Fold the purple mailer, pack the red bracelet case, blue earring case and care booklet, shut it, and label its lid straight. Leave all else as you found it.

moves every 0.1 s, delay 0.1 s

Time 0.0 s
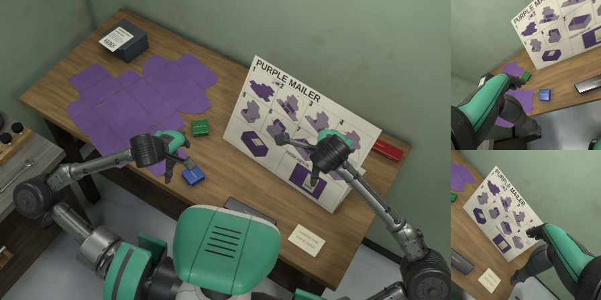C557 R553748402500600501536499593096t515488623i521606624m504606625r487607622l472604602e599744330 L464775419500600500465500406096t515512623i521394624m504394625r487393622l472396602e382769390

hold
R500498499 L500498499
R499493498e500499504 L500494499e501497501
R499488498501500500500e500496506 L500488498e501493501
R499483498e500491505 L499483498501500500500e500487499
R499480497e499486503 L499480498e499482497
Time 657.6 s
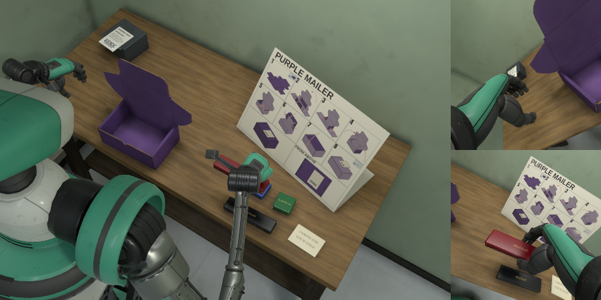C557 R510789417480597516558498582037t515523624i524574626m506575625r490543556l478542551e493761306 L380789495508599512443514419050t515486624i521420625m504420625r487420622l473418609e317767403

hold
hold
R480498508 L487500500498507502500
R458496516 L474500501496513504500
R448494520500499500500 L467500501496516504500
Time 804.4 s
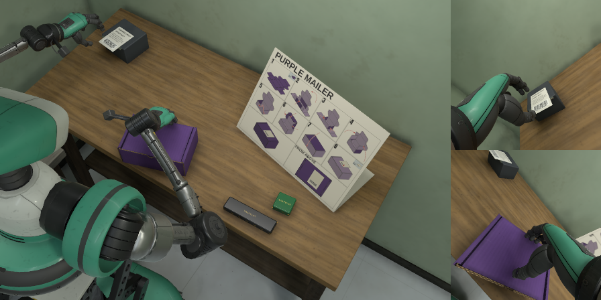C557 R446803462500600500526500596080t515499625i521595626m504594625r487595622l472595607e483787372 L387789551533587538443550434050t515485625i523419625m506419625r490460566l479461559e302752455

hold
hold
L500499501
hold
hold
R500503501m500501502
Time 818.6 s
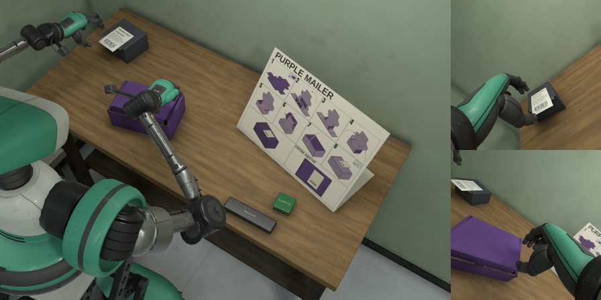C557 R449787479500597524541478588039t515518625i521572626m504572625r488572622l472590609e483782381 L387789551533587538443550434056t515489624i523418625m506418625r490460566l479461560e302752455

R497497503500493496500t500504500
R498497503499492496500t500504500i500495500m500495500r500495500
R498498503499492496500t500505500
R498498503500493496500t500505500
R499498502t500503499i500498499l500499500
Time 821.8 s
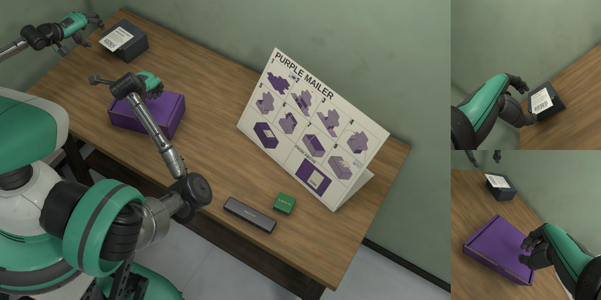C557 R438790486501600506523494597012t515533625i521560625m504560625r488560622l472562609e475778394 L387789551533587538443550434056t515489624i523418625m506418625r490460566l479461560e302752455

R546492489501484501500t500498500i500502500m500502500r500502500l500502500
R546493489501484501500i500502500m500502500r500502500l500502500
R545492490501484500500t500497500i500503500m500503500r500503500l500503500
R545492490501484500500
R543493490501485500500
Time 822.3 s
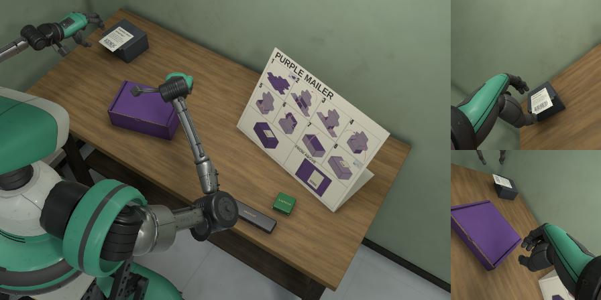C557 R462786481499600508494492599018t514531624i521563625m504563625r488564622l472566609e491775380 L387789551533587538443550434056t515489624i523418625m506418625r490460566l479461560e302752455

R528495494500490500500
Re506494496
R500499500
hold
L500501499t500497500i500502500m500503500
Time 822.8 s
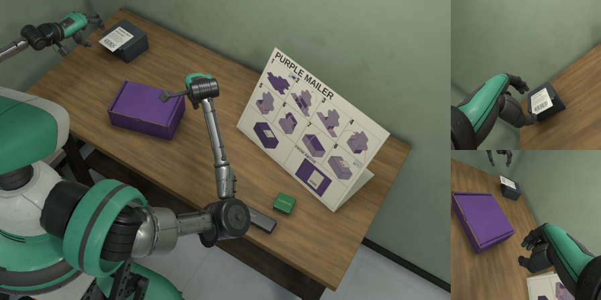C557 R474784478498600509479491597021t514529624i521565625m504564625r488565622l472567609e497771375 L387789551533587538443550434056t515489624i523418625m506418625r490460566l479461560e302752455

L499505499504500497500t500494500m500502500r500500499
L498510498507500494500t500497500m500502500
L497514497509500492500t500498500m500501500
L497515497509500492500t500494499i500504500m500504499r500500499l500500499
L497515497509500492500t500497500i500505500m500505500r500500501l500501500
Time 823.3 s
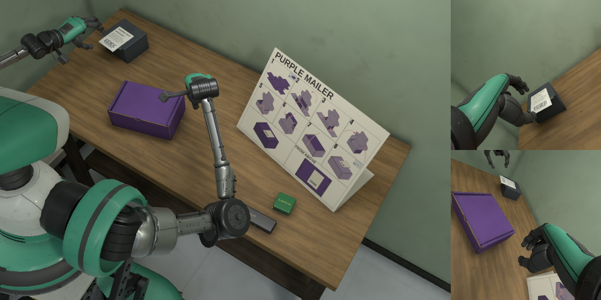C557 R474784478498600508479491597021t514529624i521565625m504564625r488565622l472567609e497771375 L386793551539581545447559439049t515485624i523420625m506420625r490460566l479461560e301756452

L498514497509500492500t500496500i500505500m500505500r500500501l501500500
L497515497509500492500i500504500m500504500l500500501
L497515498509500492500t500497500i500501500m500501500r500500499l500499500
L497515498509500492500t500499500i500502500m500502500r500500499
L498514498509499492500t500496500i500505500m500505500
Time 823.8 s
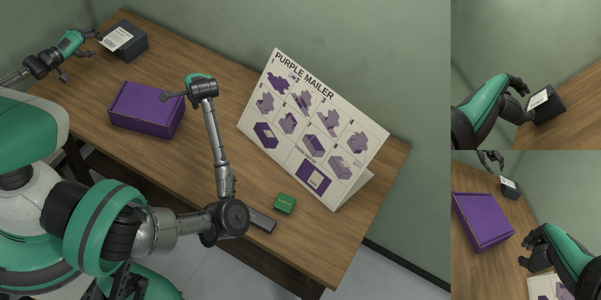C557 R474784478498600508479491597021t514529624i521565625m504564625r488565622l472567609e497771375 L386800550550566557457575450038t515479624i523426625m506426625r490460566l479461560e302768446

L500515501508499493500
L504514504508500493500t500496500i500505500m500505500l500501500
L509510509t500499500i500501500m500501500
L513507513502500498500t500494499i500503499m500503499r500500499l500500499
L514503515t499500500i501500500m500500501r500500501l501500500
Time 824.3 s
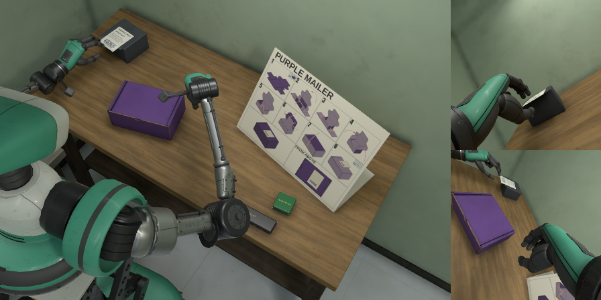C557 R474784478498600508479491597021t514529624i521565625m504564625r488565622l472567609e497771375 L387807552557551565467586462028t515475624i523432625m506432625r490460566l478461560e310775446

L513503514t500495499i500503500m500503500r500499500l501500500
L508502509t500500501i500500501m500501500r500500501
Lt500496499i500502500m500503499r500500499
Lt500501500i500499500m500499500r500500501
Lt500498500i500503500m500502500
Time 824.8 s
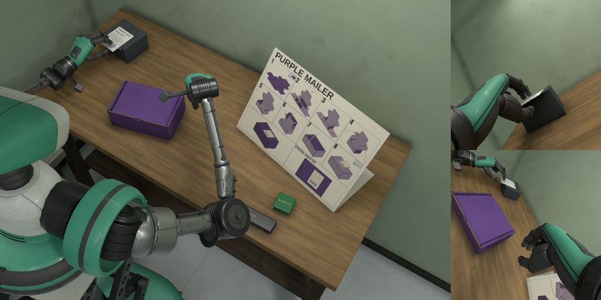C557 R474784478498600508479492597021t514529624i521565625m504564625r488565622l472567609e497771375 L392808558557550565467587462022t515471624i524434626m506435625r490460566l479461559e319775451

Lt500498501i500505500m500504501
Lm500504500
Lt500496500i500506500m500505500
Lt500495500i500505500m500505500
Lt500495500i500505500m500505500
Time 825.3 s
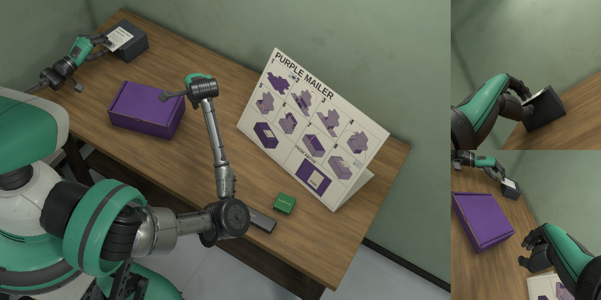C557 R474784478498600508479492597021t514529624i521565625m504564625r488565622l472567609e497771375 L392808557557550565467587462013t515468625i524440626m506439625r490460566l479461559e319775450

Lt500495500i500506500m500505500
Lt500495500i500501500m500506500
Lt499495500m500500499
Lm500499499
Lt500494497i499506498m500505497r500500499
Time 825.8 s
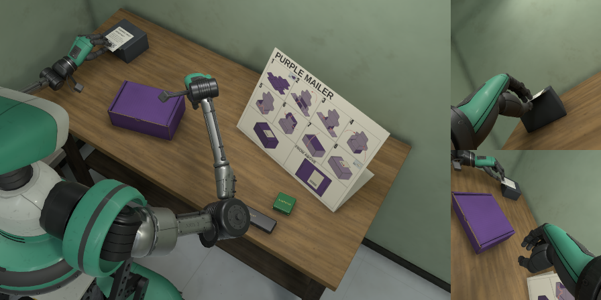C557 R474784478498600508479491597021t514529624i521565625m504564625r488565622l472567609e497771375 L392808557557550565468587462002t515461625i524444626m506444626r490460566l479461559e319775450

R500500500 Lt502489496i498511497m499510497r500500497l500500498
Lt502485493i498512496m499512495
Lr500500497l501500497
Lr500500497
Lr500500497l501499497
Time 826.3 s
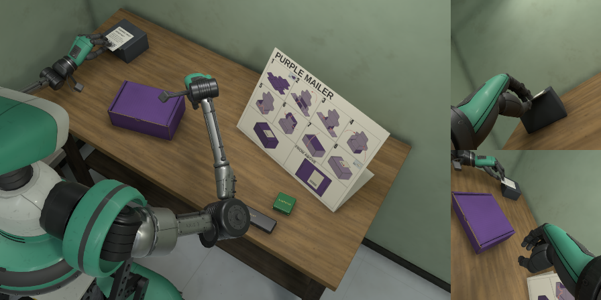C557 R474784478498600508479491597021t514529624i521565625m504564625r488565622l472567609e497771375 L392807558557549566468587462000t515459624i524447626m507445626r490460563l479461557e319775451

Lr500500497
hold
Lr500500497l500500498
L499502499
L497498497498500502500
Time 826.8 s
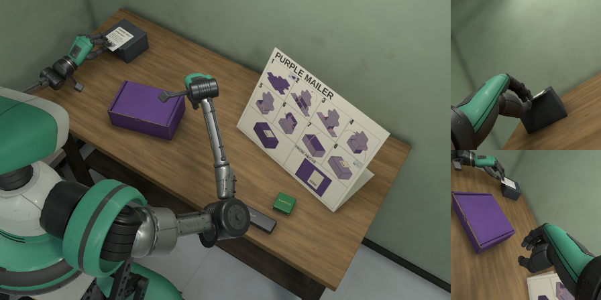C557 R474784478498600508479491597021t514529624i521565625m504564625r488565622l472567609e497771375 L392807558557549566468587463000t515459623i524447626m507445625r491460559l479460554e319775451

L494492494497500503500t502486495r499499498l500499499
L491486490497500503500
L487479486498500502500
L488477486m499507497r500498499l500499499
L489476488498500501500
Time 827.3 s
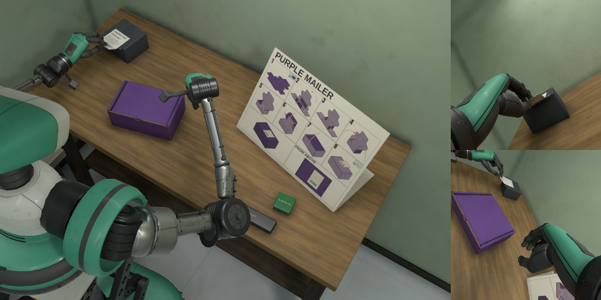C557 R474784478498600508479491597021t514529624i521565625m504564625r488565622l472567609e497771375 L389802554555554564465584459000t515458623i524448625m506447625r490459557l479459552e310774447

L490472489497500503500
L489465488496501504500
L490456488493501506500
L491451490491500507500
L495467493494500505500
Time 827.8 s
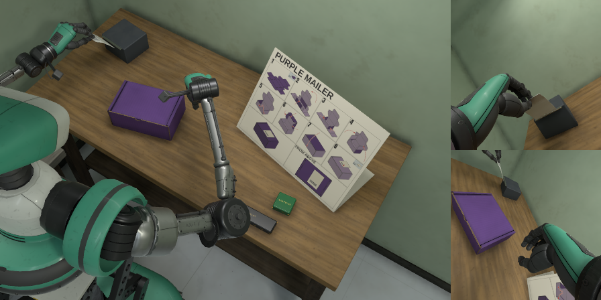C557 R474784478498600508479492597021t514529624i521565625m504564625r488565622l472567609e497771375 L383785548552562560460579454000t515458623i524448625m506448625r490457556l478458551e297767443

hold
hold
hold
L513497489494498504500
L524495478487494508500
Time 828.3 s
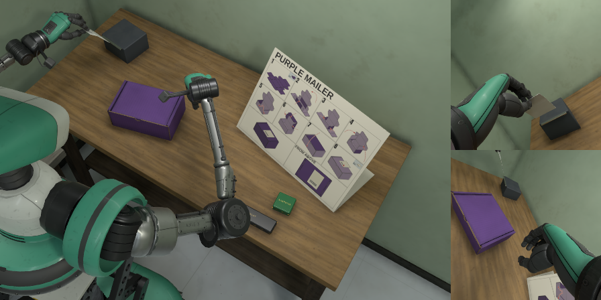C557 R474784478498600508479492597021t514529624i521565625m504564625r488565622l472567609e497771375 L382778546549567556456574449000t515458623i524448625m506447625r490457556l478458551e294763443

L527494474485492510500
L527493474485492510500
L527494474485492510500
L528496473485492510500
L531496469487492510500
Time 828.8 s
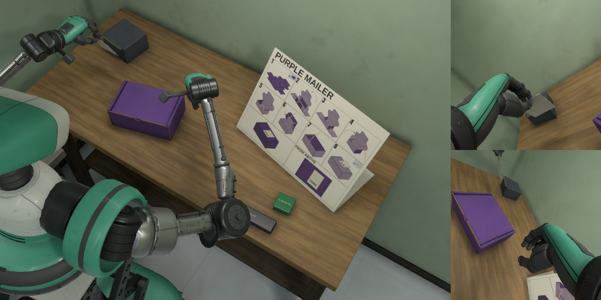C557 R474784478498600508479492597021t514529624i521565625m504564625r488565622l472567609e497771375 L395776532530586541454551427000t515458623i524448625m506447625r490457556l478458551e306774444

L535497464491492508500
L536502461499492504500
L535506460507493499500
L530508463513494496500
L526509466516496494500e508520482
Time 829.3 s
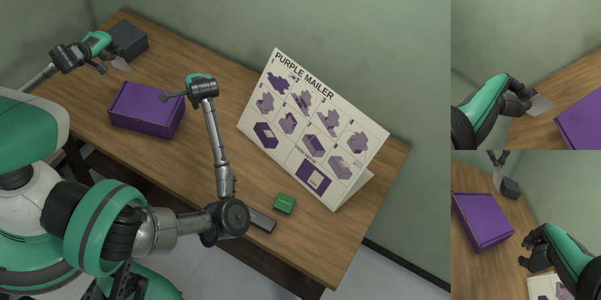C557 R474784478498600508479492597021t514529624i521565625m504564625r488565622l472567609e497771375 L412776514517591538462541417000t515458623i524448625m506447625r490457556l478458551e323780448

L524510468518497493500e506520479
L525510469518497492500e509520477
L525510470518496493500e513520477
L525511470518496493500e515518478
L525512470518497493500e516516479
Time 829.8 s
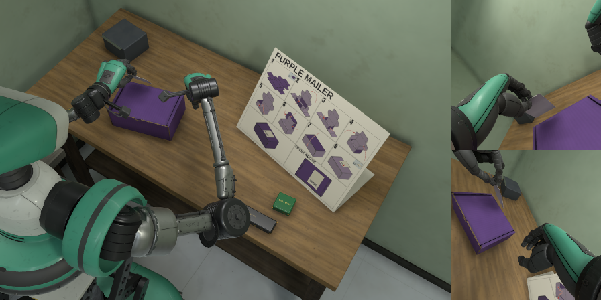C557 R474784478498600508479491597021t514529624i521565625m504564625r488565622l472567609e497771375 L426780497523572565475569432000t515458623i524448625m506447625r490457556l478458551e328791437

L523510472517497494500e516512482
L514507482511498496500e511507490
L505503494
hold
L500500501
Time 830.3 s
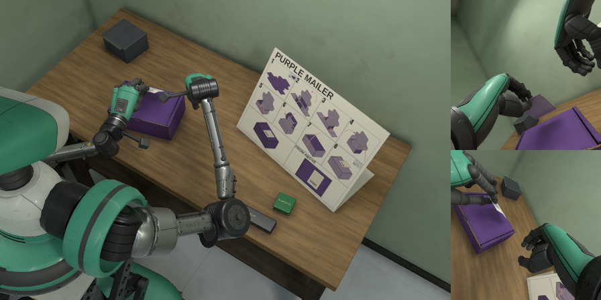C557 R474784478498600508479492597021t514529624i521565625m504564625r488565622l472567609e497771375 L435784487526553581484585449000t515458623i524448625m506447625r490457556l478458551e335796430

R499500501501499501500t501502500i500498500m500499500r500499500l500499500 L500501500
R492501510502493501500t501506499m500498499 L502508499502499500500
R484503520504487501500t500502500m500498500r500498500l500497500 L504516499504498499500
R478505525505484502500t500504499i500498499r500498500 L504519500504498499500
R476506525504485502500t501514496i500492498m500496499r500497500l500497500 L502518499504499499500
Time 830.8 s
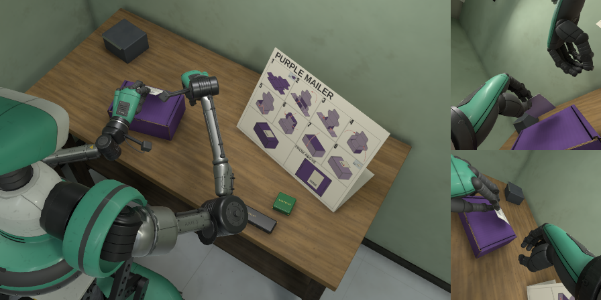C557 R470784482496599511470488595015t515533624i521563625m504563625r488564622l472566609e495772378 L436787487525551582485586452000t515458623i524448625m506447625r490457556l478458551e335797429

R475507522503488501500t500499500i500501500m500499500 L500516495503499499500
R475507518503492501500t501508498i500496499m500497499r500498500 L498515492503500499500
R476507513502495501500t499494503i500502502m500499501l500499500 L497515491503500499500
R477507511501497500500t500501500i500499500m500499500r500499500l500499500 L497516491
R478507511500498500500t501513495i499493497m500495498r500499500l500499500 L498516492501500500500
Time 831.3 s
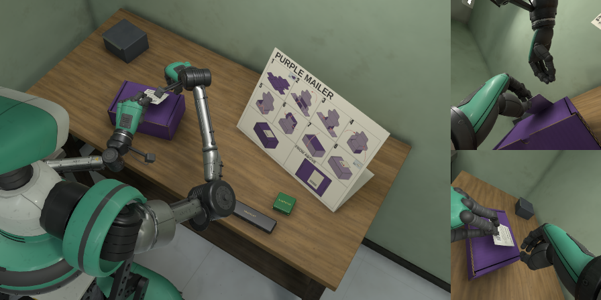C557 R457788493491599515452483586005t516539623i521559624m504559625r488560622l472562609e488772388 L436796484525545586488589457000t515458623i524448625m506447625r490457556l478458551e335798426

R478507510500498500500t500499500i500499500m500499500r500498500l500499500 L498515495
R479508510501498500500t500502500i500498500m500499500r500499500l500499500 L499509497
R479507510501498500500t499492503i501503501m500501501r500499500l500498500
R478507510500498500500t500497501i500501500r500499500 L500500500
R479506509500498500500t501507497i500496499m500497499
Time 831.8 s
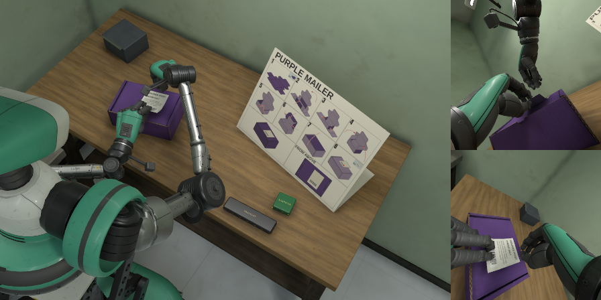C557 R446793499491599515448483584001t515541623i521556624m504557625r488559622l472561609e481773394 L435801482525544586488590458000t515458623i524448625m506447625r490457556l478458551e334799424

R487504506t501500500i500502500m500501500
Rt501506498i500498499m500499499
Rt501512496i499495498m500497499
Rt502519492i499490497m501495498
R500501500t501513495i500493498 Lt503486494i497509496
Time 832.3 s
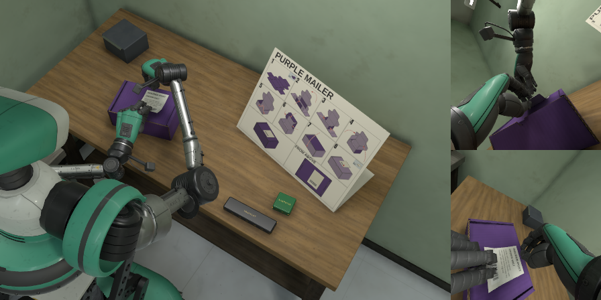C557 R440794502491599514447483583000t516545621i521556624m504556624r488558622l472560609e478773397 L435802482525544586488590458000t515458623i524448625m506447625r490457556l478458551e334799424

R499508500t499489504i501501501m500503502
R498515499500501500500t499487504i500501501
R499517499i500501501
R500514500t500496501
R499512500
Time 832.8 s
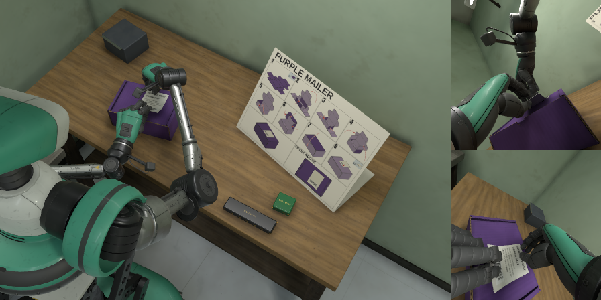C557 R440799502491599514448483583005t515537624i521558625m504557625r488558622l472560609e477775396 L435802482525544586487590458000t515458623i523448625m506448625r490457556l478458551e334799424

R499509500
R500509499
hold
hold
Rt501498501
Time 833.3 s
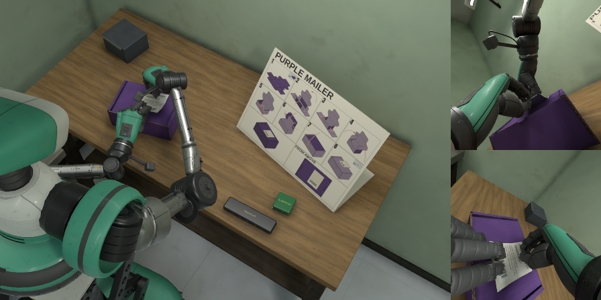C557 R440802501491598515448482583005t514538624i521558626m504557625r488558622l472560609e477776395 L435801482525544586488590458000t515458623i523448625m506448625r490457556l478458551e334799424

Lt502490496i498506497m500505497
Rt501497501 L500498499t501496499i499502499m500502499
Rt501497501 L500497499t500501500i500499500m500499500
L500497499t500501500m500498500
R499507500t501496501 L499497498t500499500m500499500
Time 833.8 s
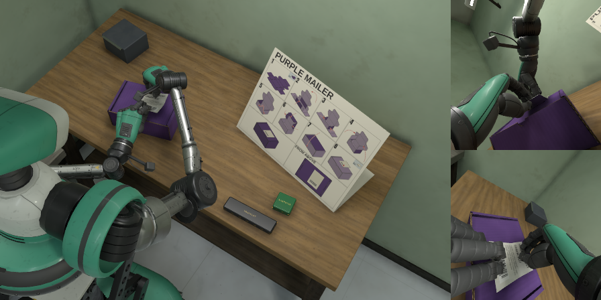C557 R440802502491598515448482583005t515538624i521558626m504557625r488558622l472560609e477776395 L435801482525544586488590458000t515460624i523447625m506447625r490457556l478458551e334799424

L498496493t500499499i500499500m500499500
L496496488t500500499i500497500m500498500
L494494482t501507499i500491500m500491500r500501502l500501502
Rt496498501 L490490479t501501499i501496500m500497500r500500503l500502504e490500496
Rt494499500 L480485486t501504498i501493500m500493500r500501503l500501503
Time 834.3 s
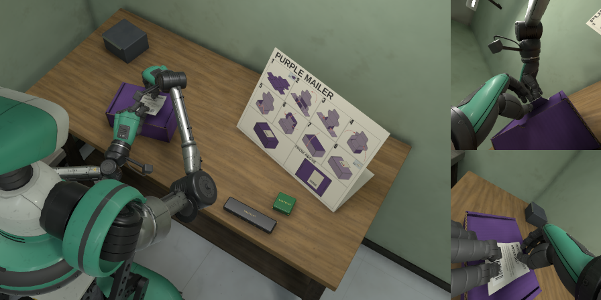C557 R439802501490598514448483583008t520535625i521558626m504557625r488558622l472560609e477776396 L433800478525544586487590458009t515467625i523443625m506443625r490458557l478459551e333799423

Rt492499500 L469481499499500500500i500496500m500497500r500503504l501502503
L461481515495501501500t500508499i500492501m500492501r500503504l501502503
Rt493497501 L458485527491502503500i500496500m500496500
L461490534487504505500t499509500i500494500m500494500r500500502l500500502e455473517
Rt493496501 L465493536484505507500t499507500m500496500r500500502e458467521
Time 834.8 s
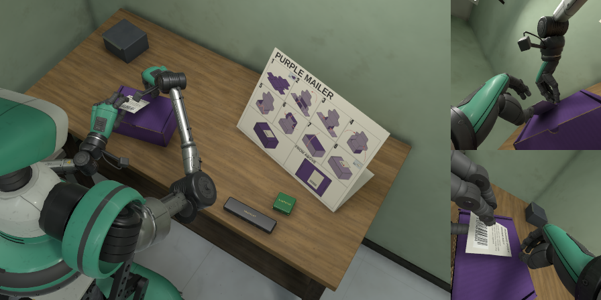C557 R439802501490598515448482583005t517537624i521558626m504557625r488558622l472560609e476776395 L417791480526550582485586452026t516475623i524434625m506434625r490461563l479462557e315794425

L467494537483506507500t499507500i500496500m500496500l500500501e461462521
L467495536483506507500t500506501i500496500m500496500r500499501l500500501e463458519
Rt494495501 L467495536483505507500r500499501e466453518
Rt494494501 L467496537483505507500i500497500m500497500r500499501l501499501e470450515
L467496538483506507500r500499501e474449512
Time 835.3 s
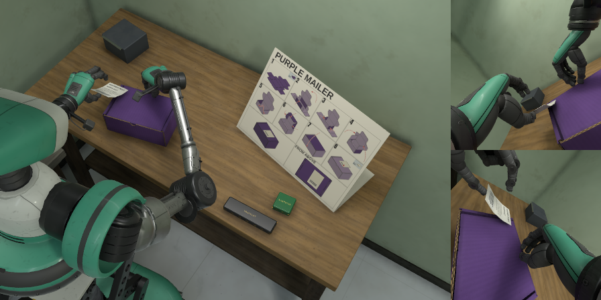C557 R439802501490598515448482583004t515538624i521558626m504557625r488558622l472560609e477776395 L398789498525575561469566431043t515486624i524428625m506427625r490460565l478462559e295773435

Rt494493501 L469496534484505506500t500499500e480455509
L481497522489503503500t500498500
L494499509
Rt495493501 Lt500497500
hold
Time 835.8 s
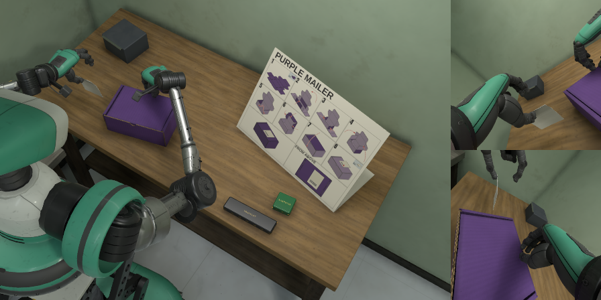C557 R439802501490598515448482583005t515537624i521558626m504557625r488558622l472560609e477776395 L386787510522588541459547422044t515485624i524426625m506426625r490459566l479461559e286755439

Lt500498501
Rt494492501 L500501501t500498501
hold
hold
hold
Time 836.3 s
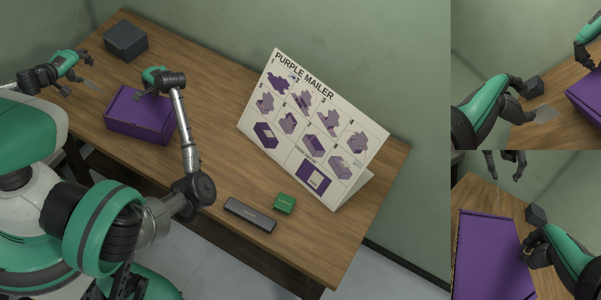C557 R439802501490598515448482583006t515537624i521558626m504557625r488558622l472560609e476776395 L386787510522588541459547422041t515482625i524426625m506426625r490459566l479461559e286755439

hold
Lt500500499
hold
R504505501 L503497500t500498499i500502500m500502500
R504496500t494492502 L509487496502498499500t500492499m500503499
